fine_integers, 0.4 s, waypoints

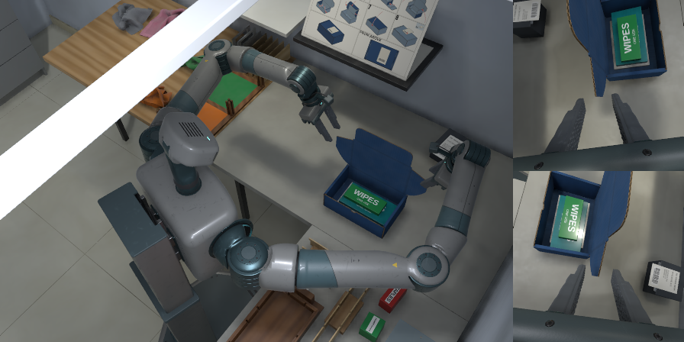R 724 -266 238, 6 42 -91, 94 29 19, 45. L 620 79 217, 28 -28 -92, -92 -35 -17, 46. Base. Camera -160 -777 1598, 28 52 -81, 81 -57 -8
72360,-26560,23763,-16659,-23548,-5658,4480,62036,7938,21729,24530,-17465,6095,4562,0,0,0

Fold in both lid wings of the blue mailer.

73179,-27317,22108,-16679,-23576,-5370,4480,62349,7327,22139,23835,-18082,6174,4562,0,-7,-1
